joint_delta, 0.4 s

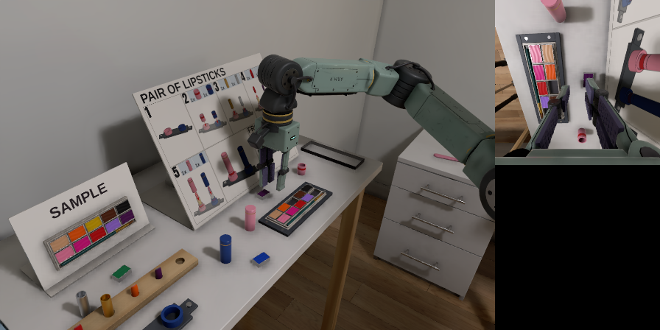R joints 36 103 -77 103 -73 99 -18, 679 144 52, -1 0 -100, 100 -4 -1, 27. Torso joints 574. Base. Camera 273 775 529, 52 -68 -51, -78 -62 2

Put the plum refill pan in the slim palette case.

R475495479465477489492500 B500500500
